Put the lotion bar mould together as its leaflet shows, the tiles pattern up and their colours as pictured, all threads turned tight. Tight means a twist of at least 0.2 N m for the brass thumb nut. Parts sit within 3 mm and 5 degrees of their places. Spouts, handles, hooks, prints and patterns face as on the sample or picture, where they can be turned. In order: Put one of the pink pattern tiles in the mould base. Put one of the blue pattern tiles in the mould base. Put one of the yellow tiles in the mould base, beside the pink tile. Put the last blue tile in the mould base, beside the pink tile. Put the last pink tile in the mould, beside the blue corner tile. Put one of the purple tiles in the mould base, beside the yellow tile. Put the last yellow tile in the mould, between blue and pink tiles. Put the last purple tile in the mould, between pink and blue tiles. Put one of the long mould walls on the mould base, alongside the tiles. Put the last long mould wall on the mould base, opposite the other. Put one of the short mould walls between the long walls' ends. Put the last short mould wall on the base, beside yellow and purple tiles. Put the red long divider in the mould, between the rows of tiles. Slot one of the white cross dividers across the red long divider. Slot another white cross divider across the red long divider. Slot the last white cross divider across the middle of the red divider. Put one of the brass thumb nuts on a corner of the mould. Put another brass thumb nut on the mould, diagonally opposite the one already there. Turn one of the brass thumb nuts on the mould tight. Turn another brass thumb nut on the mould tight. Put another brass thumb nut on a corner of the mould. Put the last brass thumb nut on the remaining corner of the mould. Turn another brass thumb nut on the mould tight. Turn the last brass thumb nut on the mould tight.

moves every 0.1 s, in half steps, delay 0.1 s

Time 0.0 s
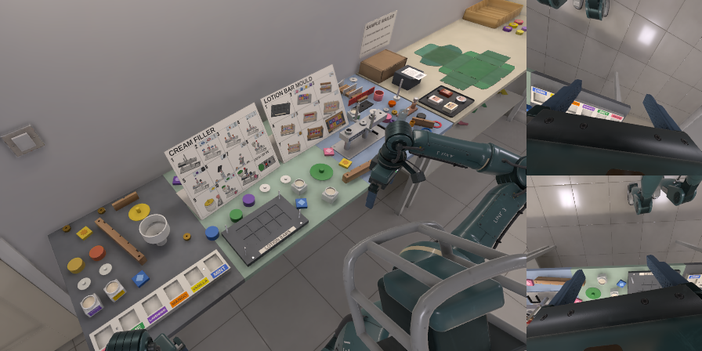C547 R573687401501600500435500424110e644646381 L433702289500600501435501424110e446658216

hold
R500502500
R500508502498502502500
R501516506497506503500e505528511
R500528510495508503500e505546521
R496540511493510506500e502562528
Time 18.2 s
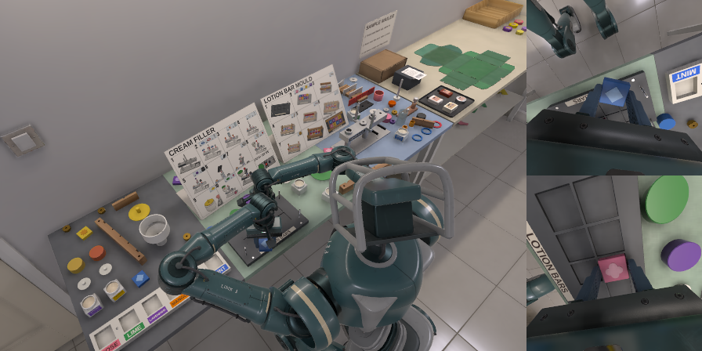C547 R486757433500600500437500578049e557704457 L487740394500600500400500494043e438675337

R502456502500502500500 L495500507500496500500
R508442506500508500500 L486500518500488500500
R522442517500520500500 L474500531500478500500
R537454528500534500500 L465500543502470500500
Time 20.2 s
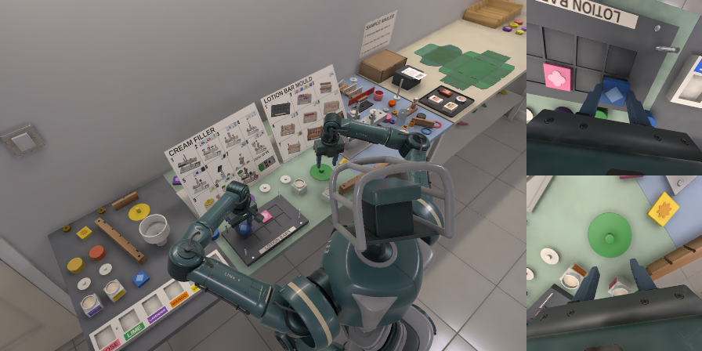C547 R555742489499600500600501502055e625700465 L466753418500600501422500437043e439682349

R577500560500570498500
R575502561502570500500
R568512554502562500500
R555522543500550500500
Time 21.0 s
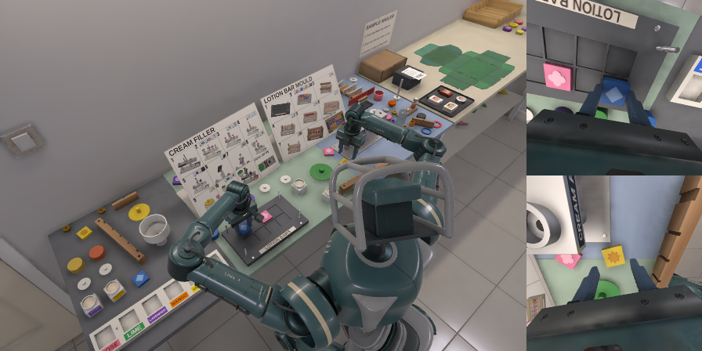C547 R576749507500600500578500437055e635702461 L466753418500600501422500437043e439682349

R500508500502500500500e504494499
hold
hold
hold
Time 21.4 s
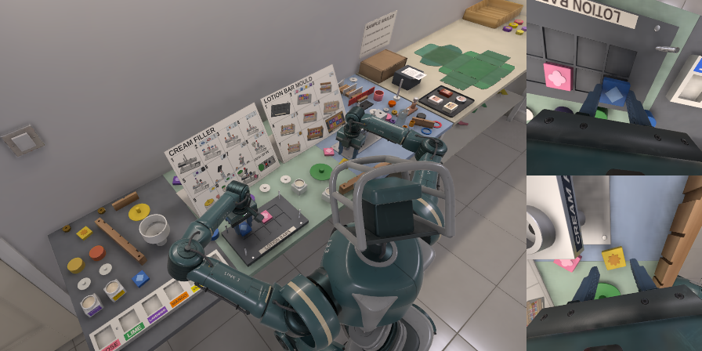C547 R576750507500600500578500437055e635701460 L466753418500600501422500437043e439682350

R500504500 L498502502
R500510500500498500500 L498506502
R500518498 L499512504
R498524498500498500500 L499516504
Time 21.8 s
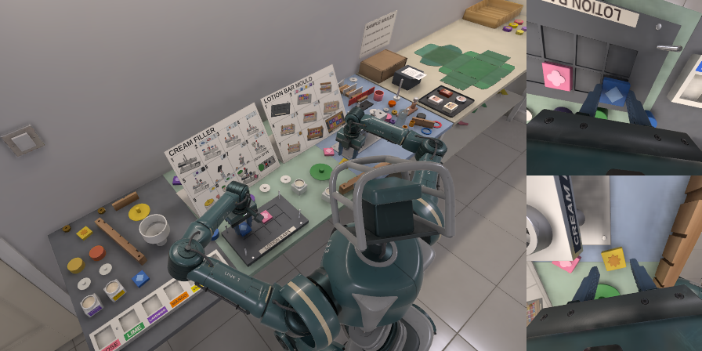C547 R576753506500600500578500438055e635702460 L466754419500600501422500437043e439682350

R498530500 L500516502
R500532500500498500500 L500516500
R500528500500498500500 L500512500
R500522500 L500508500
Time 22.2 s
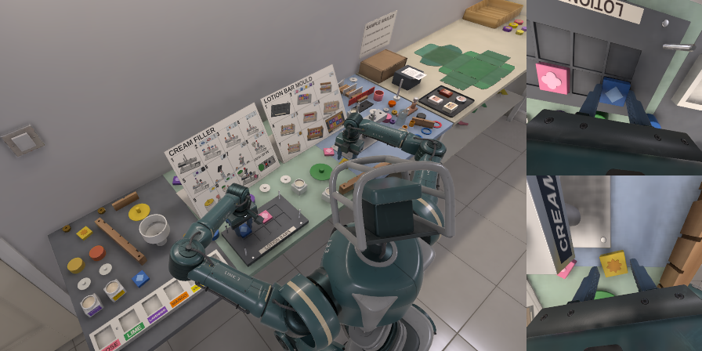C547 R576759506500600500579500439055e635704460 L466757419500600501422500437043e439684351

R500514500
R500508500
hold
hold
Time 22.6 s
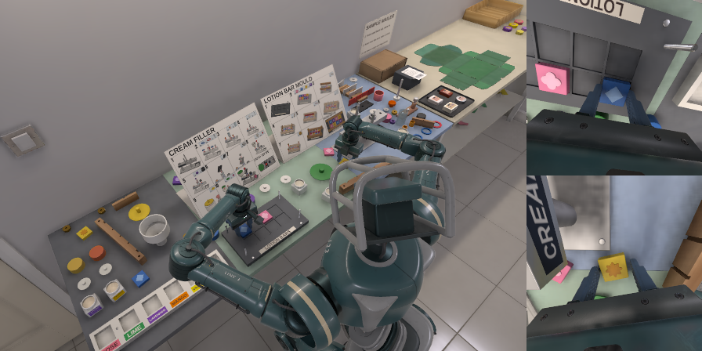C547 R576761506500600500579500439055e635704460 L466757419500600501422501437043e439684351

hold
R500500500500500500491 L500502500498500500510
L500502500498500500505
R500500500500500500491 L498500500500500500500
R500500500500500500491
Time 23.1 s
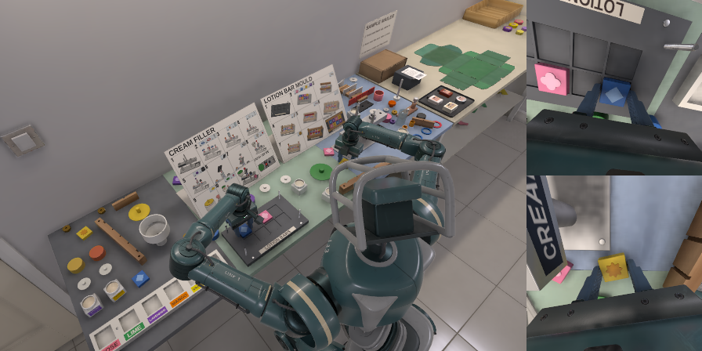C547 R576761506500600500579500439044e635704460 L465758419500600500422500437048e439684351

hold
hold
R500500500500500500491
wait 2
R500488500 L500488500500500500507
R500474500 L500474498
